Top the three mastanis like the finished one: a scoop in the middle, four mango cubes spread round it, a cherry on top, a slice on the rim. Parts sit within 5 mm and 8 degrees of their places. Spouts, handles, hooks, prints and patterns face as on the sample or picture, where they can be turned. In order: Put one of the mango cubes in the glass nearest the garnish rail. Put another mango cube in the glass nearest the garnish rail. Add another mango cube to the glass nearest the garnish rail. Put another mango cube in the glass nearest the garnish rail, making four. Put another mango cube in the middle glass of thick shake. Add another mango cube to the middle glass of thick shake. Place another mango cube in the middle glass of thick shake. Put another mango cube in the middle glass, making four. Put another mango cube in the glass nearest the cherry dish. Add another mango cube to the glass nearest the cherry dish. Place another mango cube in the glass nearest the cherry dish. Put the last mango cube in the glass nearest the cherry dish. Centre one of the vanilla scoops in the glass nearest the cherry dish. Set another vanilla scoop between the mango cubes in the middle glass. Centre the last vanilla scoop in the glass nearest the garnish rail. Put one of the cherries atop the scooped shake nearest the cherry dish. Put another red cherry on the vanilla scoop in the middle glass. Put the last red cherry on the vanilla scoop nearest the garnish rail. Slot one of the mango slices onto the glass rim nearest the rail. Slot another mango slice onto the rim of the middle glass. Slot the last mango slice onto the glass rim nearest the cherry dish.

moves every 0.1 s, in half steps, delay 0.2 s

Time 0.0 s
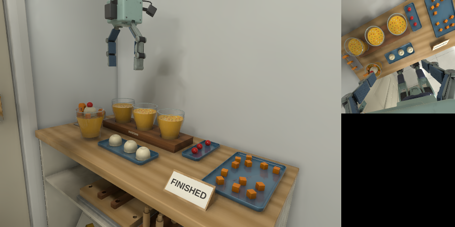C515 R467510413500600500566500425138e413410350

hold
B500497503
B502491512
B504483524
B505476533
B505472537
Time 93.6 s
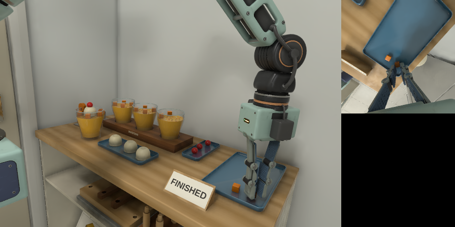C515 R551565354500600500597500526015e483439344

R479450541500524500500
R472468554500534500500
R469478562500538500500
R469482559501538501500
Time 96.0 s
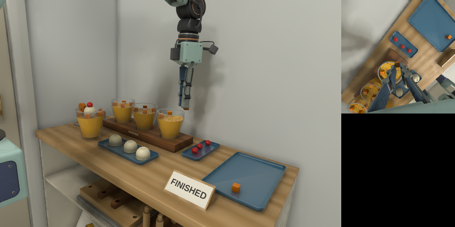C515 R513534426500600500526500403015e448431377

R494500511501508501500
hold
R501500499
hold
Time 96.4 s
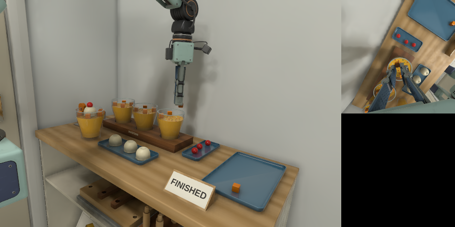C515 R509534433500600500512500401015e446433381

R500502500
R500514500
R500528500
R500534500499500499500
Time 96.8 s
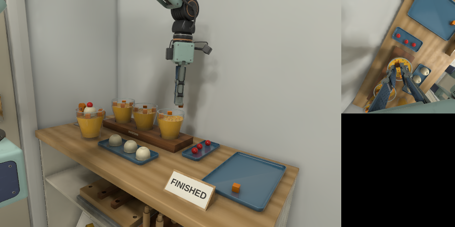C515 R510534433500600500512500401015e446433380

R500530500
R499526501501500499500
R500522500
R500514500
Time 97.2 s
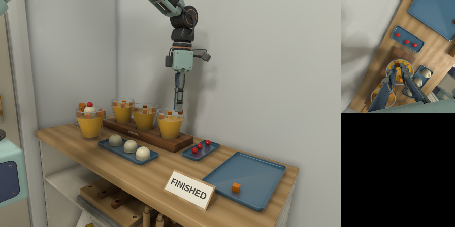C515 R510540433500600500512500401015e447435382

R500506500500500500505
hold
hold
hold
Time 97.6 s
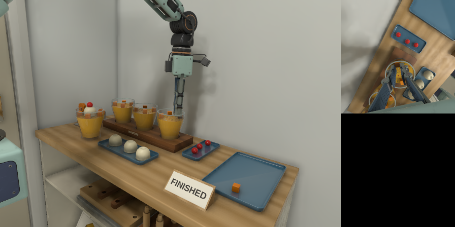C515 R510544433500600500512500401016e448436383

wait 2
R500484500
R500466500500500500506
R503450494500498500500
R508446486500494500500
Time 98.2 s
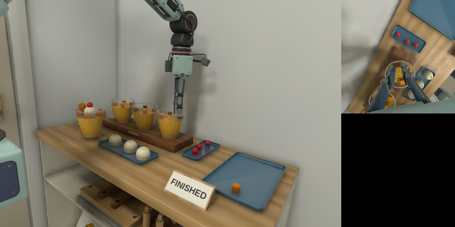C515 R510543433500600500512500401020e447435383

R520468460500486500500
R531496438500478500500e510484476
R541518422499472501500
R544526414499468501500
